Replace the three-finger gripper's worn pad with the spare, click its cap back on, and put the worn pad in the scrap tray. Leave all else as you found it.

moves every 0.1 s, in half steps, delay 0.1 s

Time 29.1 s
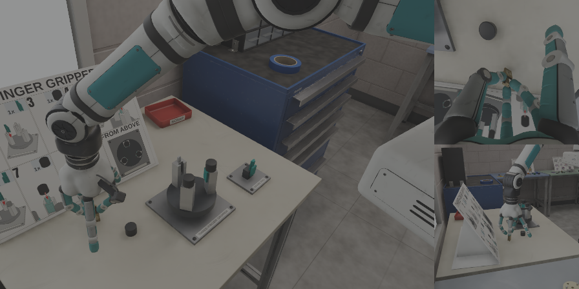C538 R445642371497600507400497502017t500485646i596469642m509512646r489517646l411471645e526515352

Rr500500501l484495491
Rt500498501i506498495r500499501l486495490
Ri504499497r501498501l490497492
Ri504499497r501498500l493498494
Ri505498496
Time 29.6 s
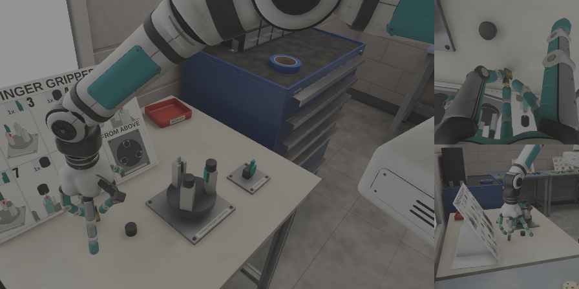C538 R445642371497600507400497502022t500481647i604466637m511515646r488517647l391465633e526515352

R503496501
R503488501i504499496
R504478500t500501500i505498495
R504460500i504499496
R510442502500502500500r500499500
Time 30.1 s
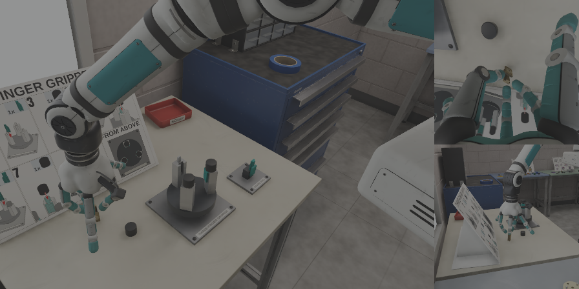C538 R445639371497600507400497502022t500481647i608465633m511515646r489516647l388464630e526514352

R528430510500506500500
R548426523500512500500
R566432531498516501500l500500499
R579444536497518499500
R588454540497518499500
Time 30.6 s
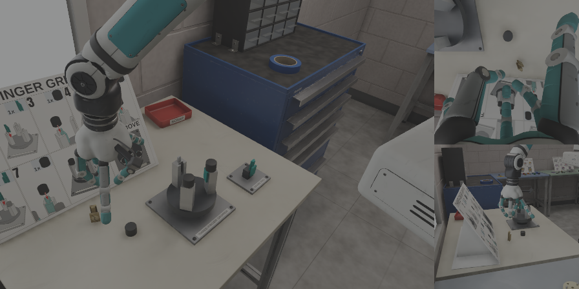C538 R457621377497600507401496512021t500482647i609465633m511515646r489515647l388464630e532493354

R591462541497520499500
R592468543497520499500l500500501
R594474542497518499500l499499500
R594480544497518499500
R594484544497520499500
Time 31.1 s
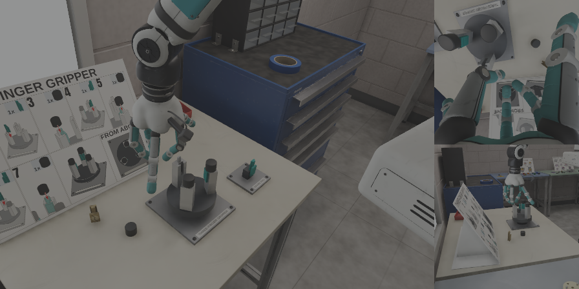C538 R481613389497600505405496530021t500482647i609465633m511515646r489515647l387463629e545475361

R597488544497520499500
R597492544496520497500
R597496544496520497500
R594502544499518498500
R596508543499518498500
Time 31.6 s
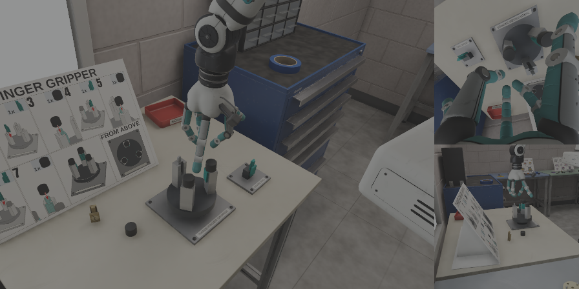C538 R507611401499600502412498547021t500482647i609465633m511515646r489515647l387463629e557465369

R596514543497520499500
R592522543497520499500
R585532539499518498500
R572540530499514498500
R555544524499512498500
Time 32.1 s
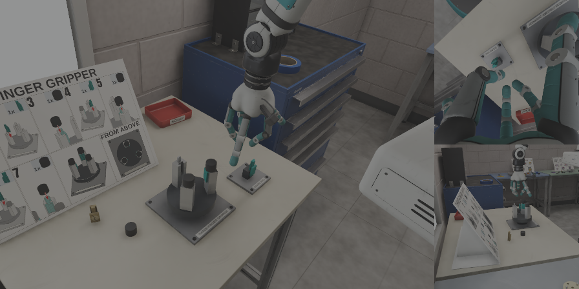C538 R532618412500600500422500562021t500482647i608465633m511515646r489515647l387463629e566464379

R534542514
R517534507502502499500
R508522503
R504510500500502500500
R504504500
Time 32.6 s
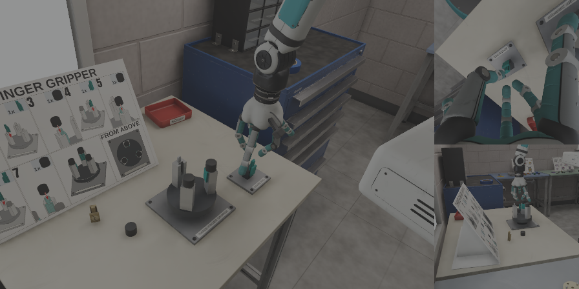C538 R538627415500600500424500565021t500482647i608465633m511515646r489515647l387463629e566470386

hold
R502498499
hold
R502498499
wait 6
R502504499
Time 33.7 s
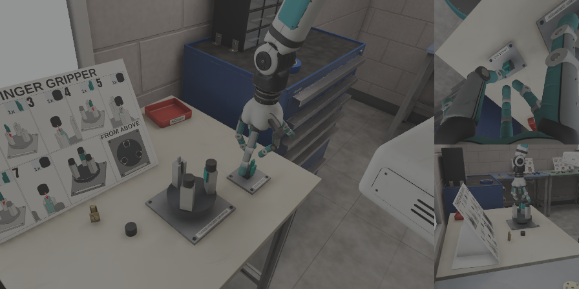C538 R538628415500600500425501566021t500482647i608465633m511515646r489515647l387463629e565471387

R502512499501500502500
R504524498
R504530498
R501530497
R502524499t500502500m499499500r501498500
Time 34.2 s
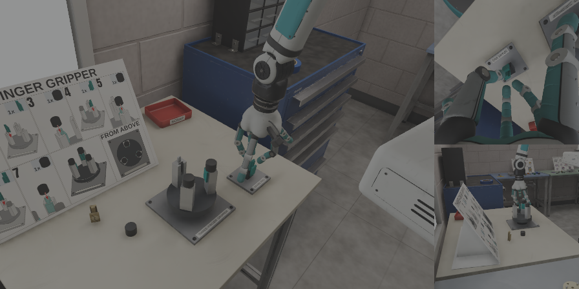C538 R538633415500600500425500566021t500482647i608465633m511515646r489515647l387463629e563475389

R504516498t500505500m497496500r503496500
R502508499t500505500
R502502499t500505500m497496500r504496500
Rt500505500m497496500r504495500
Rt500505500m497496500
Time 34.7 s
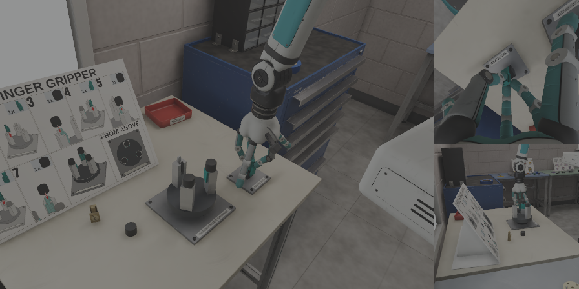C538 R538637415500600500425500566010t500488647i608465633m508511647r492511647l387463629e562478390

Rt500501500m497496500r501498499
Rt500507496m496495497r504494496l501501501
Rt500518488i501499499m491487490r510486489l503501503
Rt500528479i499500501m486480482r516479482l506502505
R503490501t500529477i496501503m485479480r517477480l506502505
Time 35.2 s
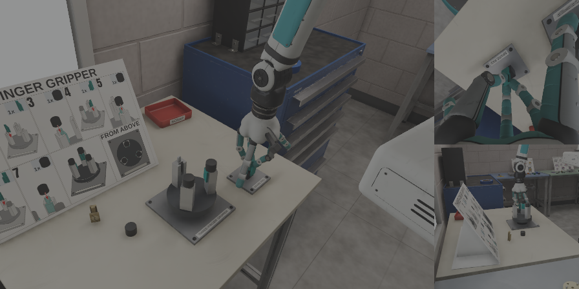C538 R538637415500600500425500566005t500490647i608465634m506509647r494509647l388464630e562478390

R503478501i495502504m485479481l506502505
R502458499i494502504l506502505
R498442496i494502504r515478481l506502505
R486426489i494502504l506502504
R468418482i494502504l505502504
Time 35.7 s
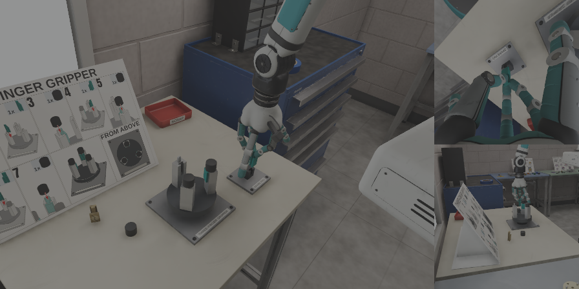C538 R537627414500600500425500566003t500491646i600467639m506508646r494508646l398467638e565472387

R448422473i494502504
R433432465l504501502
R422444462l501500500
R416456460
R413466457l502501501
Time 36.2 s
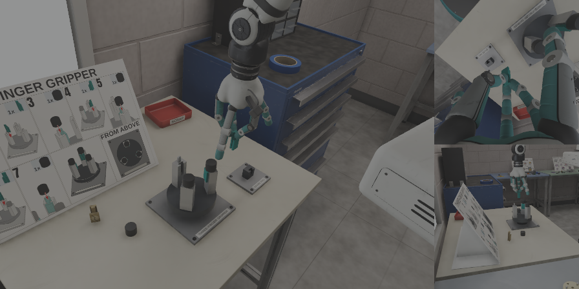C538 R519608406500600500425500566003t500491646i594469643m506508646r494508646l403468642e566461373

R412474455l505502503
R418484459
R427492463
R445502472
R463506481
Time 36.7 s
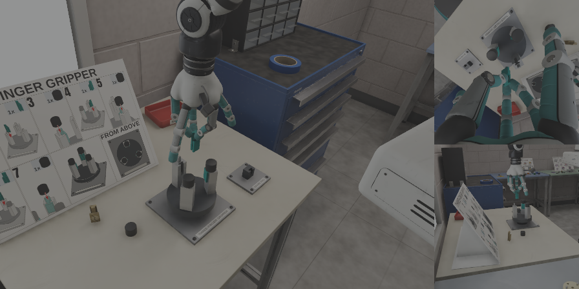C538 R496604395500600500425500566003t500491646i594469644m506508646r494508646l407470644e557464365

R480508488
R490508494
R496504497
hold
hold
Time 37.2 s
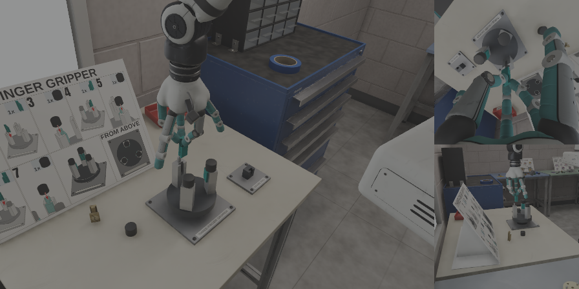C538 R491606393500600500425500566003t500491646i594469644m506508646r494508646l407470644e553467364

R504498500
hold
hold
Rr514477481l501500500
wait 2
R502504499501502497500l502501501
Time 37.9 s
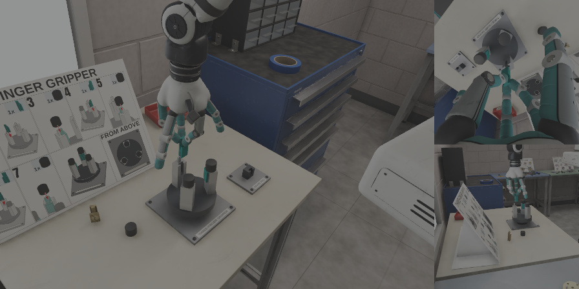C538 R492606393500600500425500566003t500491646i594469644m506508646r494508646l408470644e553467364

R500512500503502496500
R500518500
R500520500
R502518499500500500500
R503512501
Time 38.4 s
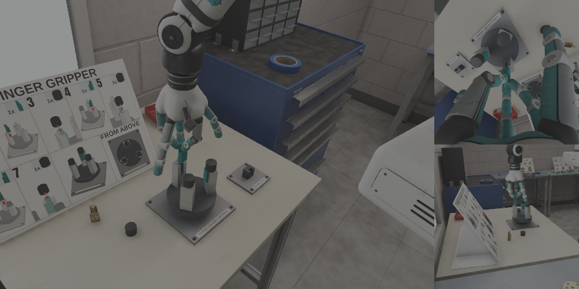C538 R491611393502600501425501567003t500491646i594469644m506508646r494508646l410471645e551470364

R504508500
R504506498
R504504498
R503504501
hold
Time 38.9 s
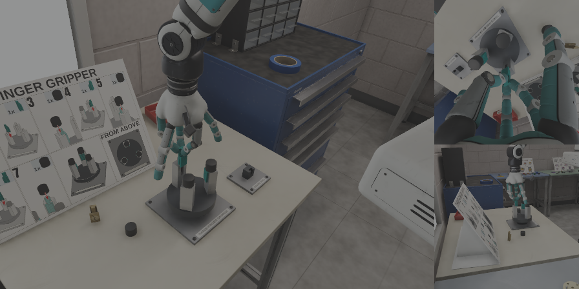C538 R491613393502600501425501567003t500491646i594469644m506508646r494508646l410471645e549471365

hold
hold
R504500498t500525481m487480483r513478483l501500500
R502504499t500520486m490484487r510482487
R502508499t500517489m492486490r508485490l501500500
R501508502t500512493m494490493r506489493
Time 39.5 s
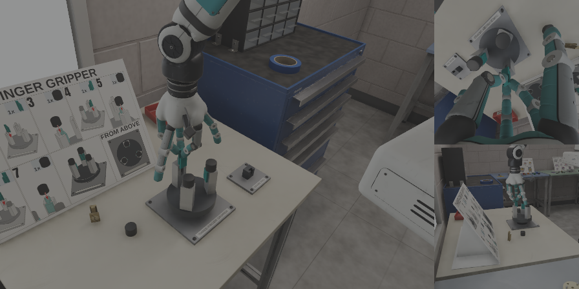C538 R491614393502600501425501567004t500491646i594469644m506508646r494508647l411471645e549472365

R501506502t500504498m498496498r502496498
R499502503t500500499m499500500r500500499
R497500504t500500499m500501500r500501500l499500500
R497500504t500500499r500500499
R499502503m500501499r500501500
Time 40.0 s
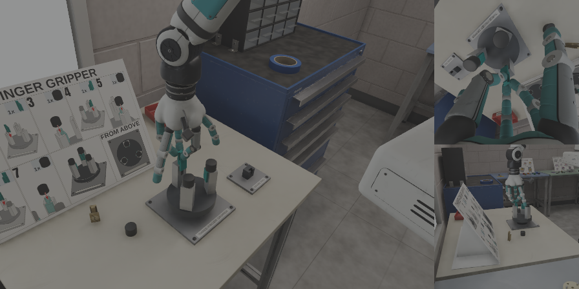C538 R490616393502600501425501567008t500487647i594469644m507509647r493509647l411471645e548474366

R501506502t500499499m501502499r499502500
R501510502t500497499i506498496m502504500r497504500l493498496
R501514502t500496499i511497493l487496492
R503516501i514496490m502503501l485495491
R502514499i513496490l485495490
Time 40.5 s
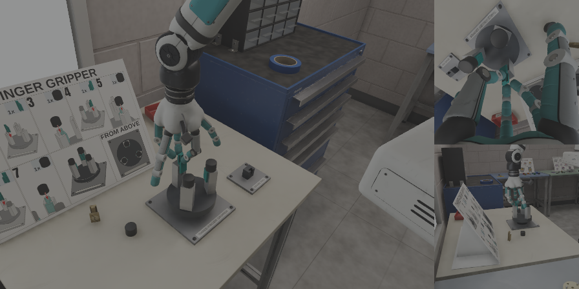C538 R490619394502600501425501567016t500483646i601467639m509513646r491513647l402469641e547476367

R502508499i508497493l490496492
R504504498i507498494l493497494
R504502500t500501501i504499496
hold
Rl497499497
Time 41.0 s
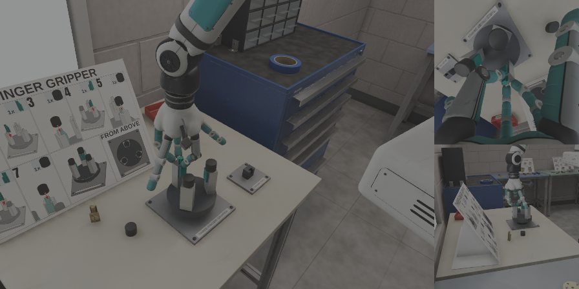C538 R490621394502600501425501567018t500482647i611464631m510514647r490514647l389464631e546477367

R502498499i503499497
Rt500499500m501501500r499501500
R505496497t500495499m503504500r497504500
R507492496t500491499m505507500r495507500
R507486496t500491499m505507500r495507500
R503476496t500495500
